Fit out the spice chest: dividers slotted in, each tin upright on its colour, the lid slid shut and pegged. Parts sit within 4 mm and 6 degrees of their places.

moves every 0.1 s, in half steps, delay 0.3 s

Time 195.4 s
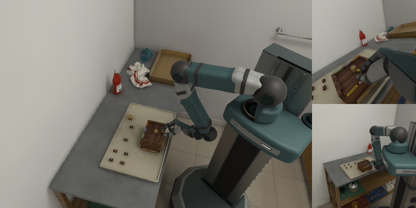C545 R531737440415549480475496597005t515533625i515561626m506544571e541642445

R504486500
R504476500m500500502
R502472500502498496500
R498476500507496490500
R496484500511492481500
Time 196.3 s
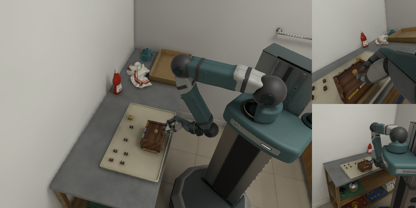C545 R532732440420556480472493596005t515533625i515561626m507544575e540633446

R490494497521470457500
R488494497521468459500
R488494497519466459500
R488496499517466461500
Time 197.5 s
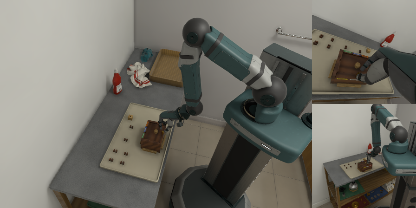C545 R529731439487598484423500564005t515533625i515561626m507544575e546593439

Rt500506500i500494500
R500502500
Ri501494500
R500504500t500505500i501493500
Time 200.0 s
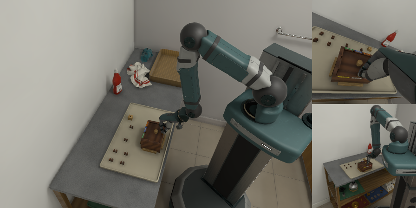C545 R529735439487598484423500564000t515542625i517551626m507544570e544598440

R502466500508488497500t500476501i498525501m500500506
R506460496515478493500i499522500
R509456493525462488500t500482499i499516498
R511452489535446485500i500508499
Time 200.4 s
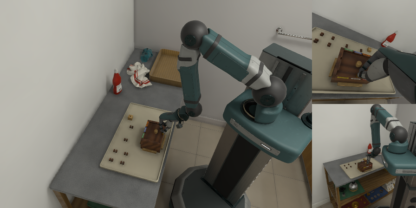C545 R529732439488598485422500563000t515537625i516558626m507544570e545596439

R513452487539442485500
R513456487535446485500
R509468491527458488500
R506480494517474493500
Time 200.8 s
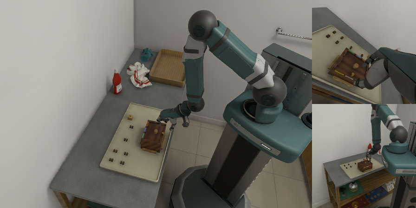C545 R532723439498600504406497535031t515516624i515579625m507544574e550585435

R502490498508488497500
hold
hold
hold
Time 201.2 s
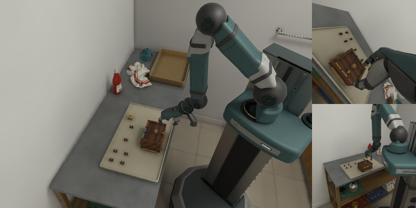C545 R534717438502598521400500510032t515514624i515579626m507544574e554577431

hold
hold
hold
hold
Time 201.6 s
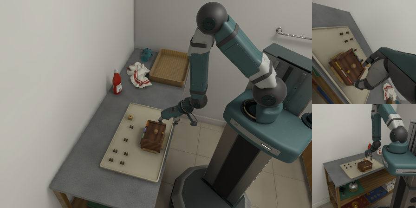C545 R534717438502598521400500509032t515514624i515579626m507544574e555576431

hold
hold
hold
hold
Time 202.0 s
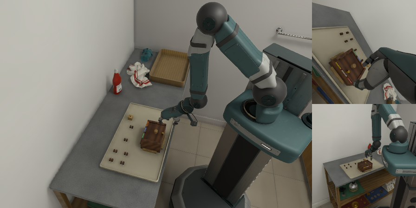C545 R534717438502598521400500509032t515514624i515579626m507544574e555576431

done
